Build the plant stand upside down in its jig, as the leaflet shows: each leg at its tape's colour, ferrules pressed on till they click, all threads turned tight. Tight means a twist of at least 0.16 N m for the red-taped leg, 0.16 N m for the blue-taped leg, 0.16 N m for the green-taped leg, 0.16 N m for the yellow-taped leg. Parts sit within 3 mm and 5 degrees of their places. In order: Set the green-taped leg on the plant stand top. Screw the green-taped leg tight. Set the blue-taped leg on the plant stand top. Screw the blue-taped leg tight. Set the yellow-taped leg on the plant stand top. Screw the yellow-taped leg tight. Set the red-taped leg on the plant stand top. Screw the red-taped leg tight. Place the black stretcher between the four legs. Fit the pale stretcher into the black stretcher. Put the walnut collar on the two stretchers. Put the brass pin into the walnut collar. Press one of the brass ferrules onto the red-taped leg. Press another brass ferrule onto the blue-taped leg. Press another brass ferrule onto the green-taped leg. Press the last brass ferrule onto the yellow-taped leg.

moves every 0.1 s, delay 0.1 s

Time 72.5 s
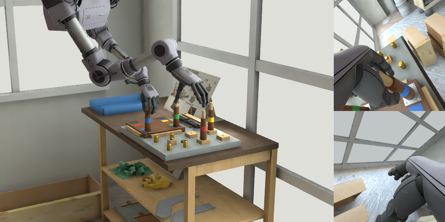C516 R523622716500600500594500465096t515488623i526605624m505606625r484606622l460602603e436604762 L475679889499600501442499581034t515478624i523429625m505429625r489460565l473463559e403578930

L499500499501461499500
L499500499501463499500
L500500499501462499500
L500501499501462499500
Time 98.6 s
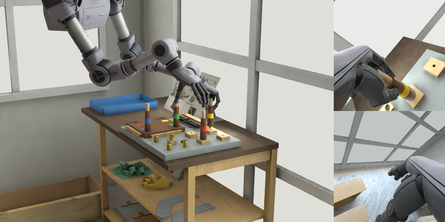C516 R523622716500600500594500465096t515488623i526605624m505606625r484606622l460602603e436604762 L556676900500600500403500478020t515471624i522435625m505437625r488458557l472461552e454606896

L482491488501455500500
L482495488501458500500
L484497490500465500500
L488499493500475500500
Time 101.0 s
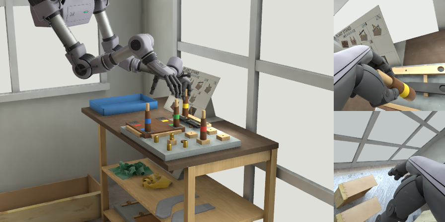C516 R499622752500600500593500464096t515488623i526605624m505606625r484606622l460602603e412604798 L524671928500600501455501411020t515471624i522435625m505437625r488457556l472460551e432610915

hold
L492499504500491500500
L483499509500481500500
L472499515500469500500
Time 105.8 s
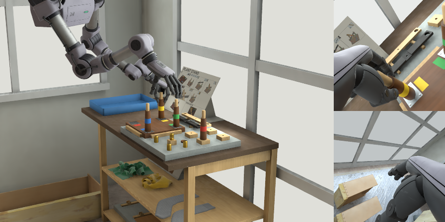C516 R499623752500600500593500464096t515488623i526605624m505606625r484606622l460602603e412603798 L491679946499600501404499473020t515471624i522435625m505437625r488457556l472460551e395595954

L500500500499537499500
L500500500499535500500
L501500500500533501500
L501501501500532501500
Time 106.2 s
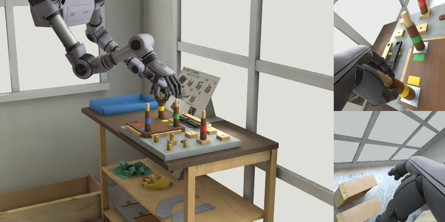C516 R499622752500600500593500464096t515488623i526605624m505606625r484606622l460602603e412604798 L491679946500600500407500536020t515471624i522435625m505437625r488457556l472460551e401587965

L500501500500532501500
L500500500500534501500
L500500500500535501500
L501500500499540501500
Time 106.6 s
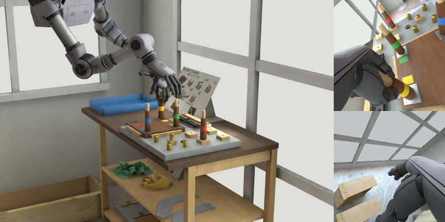C516 R499622752500600500593500464096t515488623i526605624m505606625r484606622l460602603e412604798 L491679946500600501429499570020t515471624i522435625m505437625r488457556l472460551e412580971

L501500500499547501500
L501500500499554501500
L501500499500555501500
L501500499500556501500
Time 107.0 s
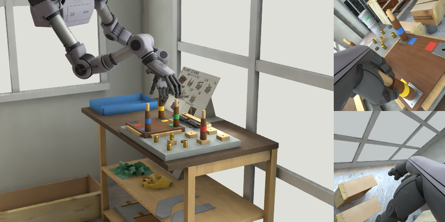C516 R499623752500600500593500464096t515488623i526605624m505606625r484606622l460602603e412604798 L491679946501600500496500600020t516471624i522435625m505437625r488457556l472460551e425584965

L500500499501556501500
L500501499501556501500
L500501499501556501500
L500500499502555501500
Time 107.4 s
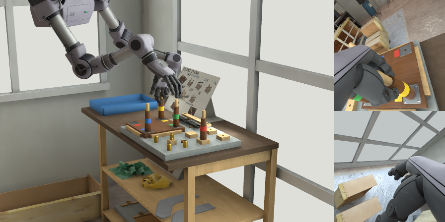C516 R499622752500600500593500464096t515488623i526605624m505606625r484606622l460602603e412604798 L491679946501600499562500578020t516471624i522435625m505437625r488457556l472460551e440594949

L500500499502556501500
L500500499502543502500
L500500499502522502500
hold
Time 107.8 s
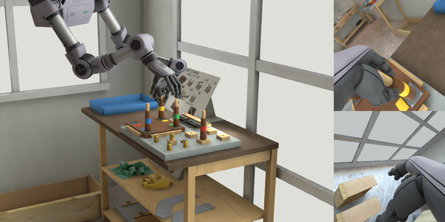C516 R499623752500600500593500464096t515488623i526605624m505606625r484606622l460602603e412604798 L491679946500600499599500512020t516471624i522435625m505437625r488457556l472460551e444600935

hold
L500500500501498500500t501483494i499510497m500507497
L500500500500495500500t500494498i500504499m500502499
L500500500500485500500t500501500i500499500m500499500
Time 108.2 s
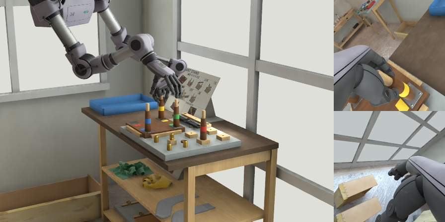C516 R499622752500600500593500464096t515488623i526605624m505606625r484606622l460602603e412604798 L491679946500600500599500512020t515471624i522435625m505437625r488457556l472460551e445601934

L500500500500473500500
L500500501500460500500t501500500i500499500m500499500
L500499502500450500500t501500500
L499499502500445500500t501503500i500498500m500497500
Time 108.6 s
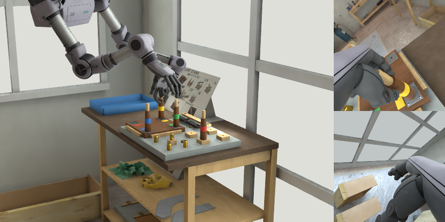C516 R499622752500600500593500464096t515488623i526605624m505606625r484606622l460602603e412604798 L492679946500600500584500555024t515473624i522432625m505435625r488457556l472460551e445598940

L499499501500444500500t500506500i501495500m500494500r500501503l500501502
L499499500499443499500t500505500i501494500m500494500r500502506l500501504
L499499500499444499500t499502500i500497500r500503507l500501504
L499500501499443499500i500501500r500501505l500501505
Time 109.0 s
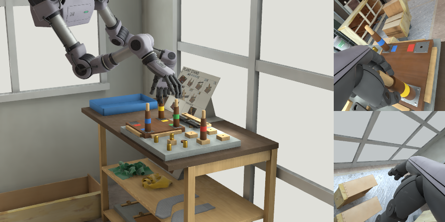C516 R499622752500600500593500464096t515488623i526605624m505606625r484606622l460602603e412604798 L492679946500600501518499598035t516478624i523427625m505429625r489459560l473461554e434590957

L499500501499444499500r500500504l500501504
L499500500499451499500l500501504
L498500500500457499500r500500502
L499501500500462499500
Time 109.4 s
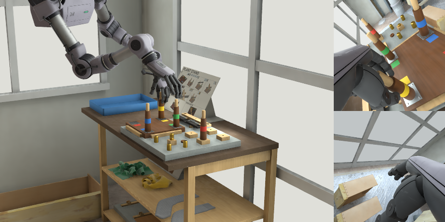C516 R499622752500600500593500464096t515488623i526605624m505606625r484606622l460602603e412604798 L491679946499600501451498587034t515478624i523429625m505429625r489460565l473462558e419581970

L499500499500464498500
L500500499500466498500
L500500499500467499500
L500500499500466499500
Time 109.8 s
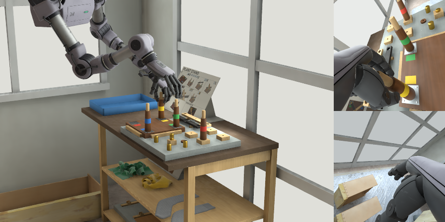C516 R499622752500600500593500464096t515488623i526605624m505606625r484606622l460602603e412604798 L491679946499600500414499551034t515478624i523429625m505429625r489460566l473462559e407583969

L499500499501465498500
L499501499501465499500
L500501499501459499500
L501500500501451499500
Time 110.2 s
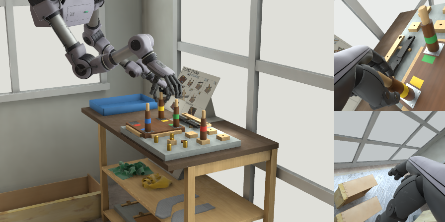C516 R499622752500600500593500464096t515488623i526605624m505606625r484606622l460602603e412604798 L491679946499600499400499496034t515478624i523429625m505429625r489460566l473462559e397591960

L500500499501445499500
L500500500501445500500
L500500500502444500500
L500500500502443500500
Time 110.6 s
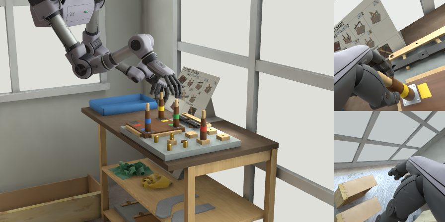C516 R499622752500600500593500464096t515488623i526605624m505606625r484606622l460602603e412604798 L491679946500600499433499426034t515478624i523429625m505429625r489460566l473462559e397602945

L500500499501445501500
L501499500501445501500
L501499500501443501500
L500500500501444501500
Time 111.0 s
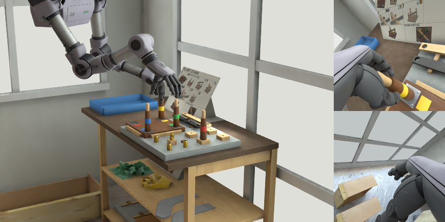C516 R499622752500600500593500464096t515488623i526605624m505606625r484606622l460602603e412604798 L491679946501600499508499400034t515478624i523429625m505429625r489460566l473462559e411610930

L500499500501459502500
L500499500501480502500
hold
L499500500
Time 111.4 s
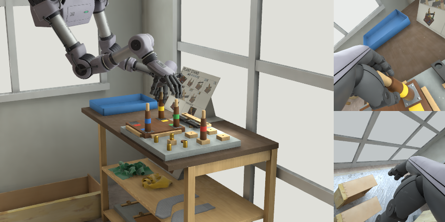C516 R499622752500600500593500464096t515488623i526605624m505606625r484606622l460602603e412604798 L491679946500600501554501416034t515478624i523429625m505429625r489460566l473462559e426609926

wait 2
Lt500498500i500502500m500501500
L500500500500501500500t500494500i500505500m500505500
Lt500495500m500508500
L500500500500501500500t500496500i500505500m500504500
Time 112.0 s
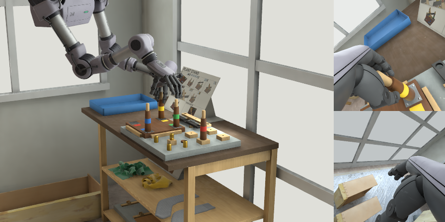C516 R499622752500600500593500464096t515488623i526605624m505606625r484606622l460602603e412604798 L491679946500600501553501415030t515475624i522431625m505430625r489460566l473462559e426609926

L500500500500502500500t500496500i500505500m500505500
L500500500500503500500t500499500i500501500m500501500
L500500500500511500500t501491498i500504499m500504499r500500499l500500499
L500501500500522500500t502482494i499508497m500508496r500500497l500500497
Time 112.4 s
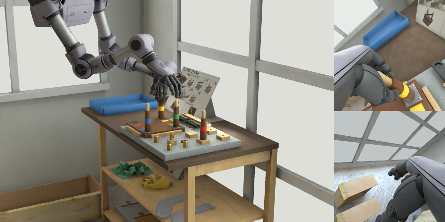C516 R499622752500600500593500464096t515488623i526605624m505606625r484606622l460602603e412604798 L491679946500600501551501414023t515473625i522434626m505435626r489460566l473462559e425610926

L499501500499537500500t502480494i499510497m500510496
L500500500499549500500t501485495i499507498m500507497r500500497l500500498
L500500500500556499500t501483495i499509498m500508497r500500497l500500498
L500500500500556499500t501481493i499510497m500509496l500500498
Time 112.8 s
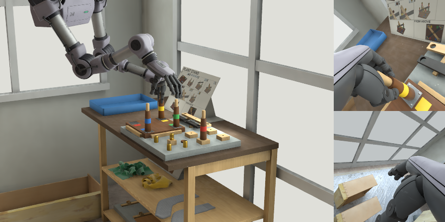C516 R499622752500600500593500464096t515488623i526605624m505606625r484606622l460602603e412604798 L491679946499600500503500400021t515471624i522435625m505436625r489460563l473462557e413610929

L500500500500556499500t502478493i499511497m500510496r500500497l500500498
L500500501500557499500l500499498
L500500501499557499500r500499497l500499498
L500500500499555500500t502478492l500499498
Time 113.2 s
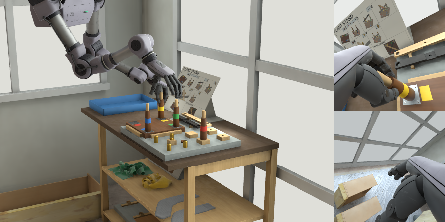C516 R499622752500600500593500464096t515488623i526605624m505606625r484606622l460602603e412603798 L491679946499600501436500423020t515471624i522435625m505436625r489460560l473462554e398603943

L500500500499551500500
L501500500499545499500r500499498l500499498
L501500500499541499500
L501500500499536500500
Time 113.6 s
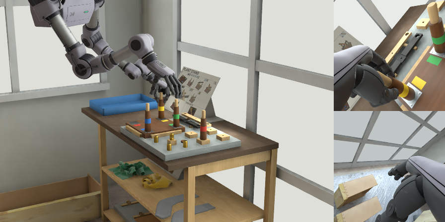C516 R499623752500600500593500464096t515488623i526605624m505606625r484606622l460602603e412604798 L491679946500600501400500497020t515471624i522435625m505436625r488459557l472461552e396592958

L501500501499534501500
L501500501499532501500
L501500500500532501500
L501500500500532501500
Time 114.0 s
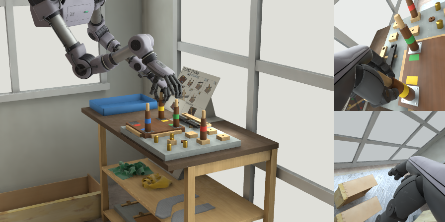C516 R499622752500600500593500464096t515488623i526605624m505606625r484606622l460602603e412603798 L491679946500600500412500547020t515471624i522435625m505436625r488458556l472460551e404584967

L501500500499533501500
L501500500499538501500
L501500500500546501500
L501500499499554501500
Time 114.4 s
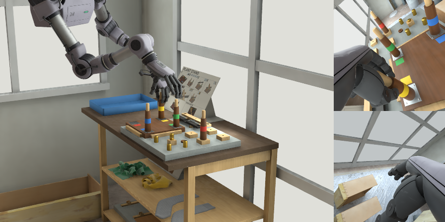C516 R499623752500600500593500464096t515488623i526605624m505606625r484606622l460602603e412604798 L491679946501600501438500578020t516471624i522435625m505436625r488458556l472460551e417580971

L501500499499556501500t500478493r500499500l500499500
L501500499500557501500
L501500499501556501500
L501500499501556502500
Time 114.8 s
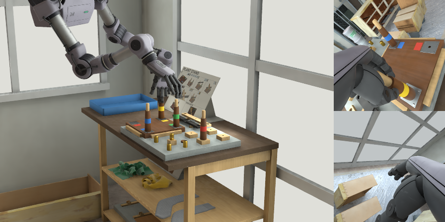C516 R499623752500600500593500464096t515488623i526605624m505606625r484606622l460602603e412604798 L491679946502600500522500598020t516471624i522435625m505436625r488457556l472460551e432589959

L501500499501557502500
L501500498501557502500
L500500498501557501500
L500500498501546501500
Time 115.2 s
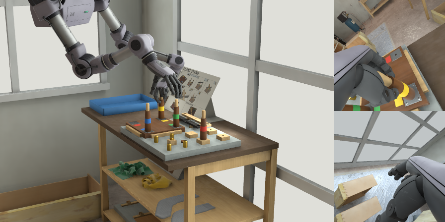C516 R499622752500600500593500464096t515488623i526605624m505606625r484606622l460602603e412604798 L491679946501600499581500559020t515470624i522435625m505436625r488457556l472459551e444597942

L500500498502524501500
hold
L500500499501501501500
hold
